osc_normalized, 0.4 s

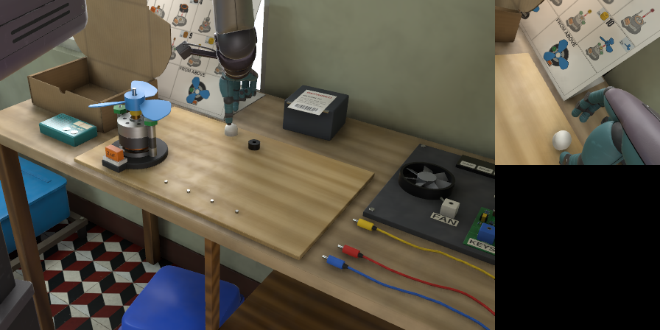R 615 -166 63, 1 1 -100, 99 15 1, 52, tips 15 13 124, 24 80 125, 7 81 126, -10 40 66, -21 39 60. Base. Camera -455 -411 583, 84 16 -51, 20 -98 3

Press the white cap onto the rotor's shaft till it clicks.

[0.000, -0.003, -0.043, 0.000, 0.000, 0.000, -0.09, 0.000, 0.000, 0.000, 0.000, 0.000, 0.000, 0.000, 0.000, 0.000, 0.000, 0.000, 0.000, 0.000, 0.000, 0.000, 0.000, 0.000, 0.000]
